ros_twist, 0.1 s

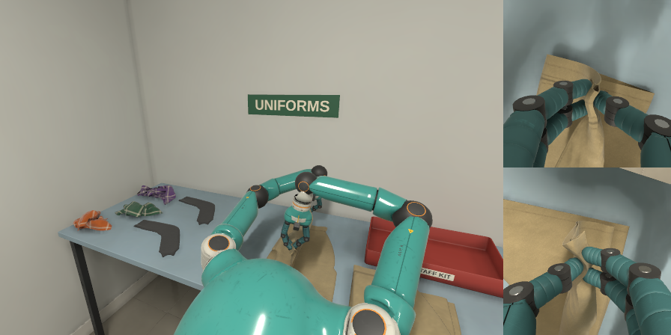R 325 105 179, -7 17 -98, -48 86 18, 0, tips 0 -12 145, 12 3 146, -12 2 146. L 722 253 106, 24 30 -92, 49 -86 -15, 0, tips 0 14 144, 12 -3 146, -12 -4 146. Base. Camera -383 -325 735, 72 61 -32, 64 -77 -3

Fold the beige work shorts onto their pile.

right_twist: {linear: {x: -0.023, y: 0.107, z: 0.034}, angular: {x: 0.17, y: 0.02, z: -0.16}}
right_gripper: {position: 0.000}
right_thumb: {thumb_x: 0.000, thumb_y: 0.000, thumb_z: 0.000}
right_index: {index_x: 0.000, index_y: 0.000, index_z: 0.000}
right_middle: {middle_x: 0.000, middle_y: 0.000, middle_z: 0.000}
left_twist: {linear: {x: -0.016, y: 0.073, z: 0.024}, angular: {x: 0.03, y: -0.07, z: -0.12}}
left_gripper: {position: 0.000}
left_thumb: {thumb_x: 0.000, thumb_y: 0.000, thumb_z: 0.000}
left_index: {index_x: 0.000, index_y: 0.000, index_z: 0.000}
left_middle: {middle_x: 0.000, middle_y: 0.000, middle_z: 0.000}
cmd_vel: {linear: {x: 0.000, y: 0.000}, angular: {z: 0.00}}
